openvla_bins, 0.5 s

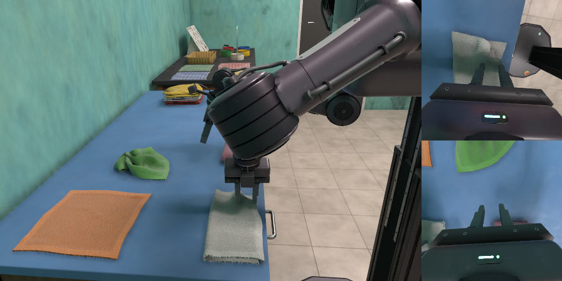R -22 -12 1062, -31 86 40, 6 -40 91, 32. L 96 155 841, 5 83 56, 100 -1 -8, 32. Base. Camera 1285, -4 -91 -41

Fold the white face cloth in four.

128 128 128 128 128 128 75 128 132 130 128 128 128 74 128 128 128
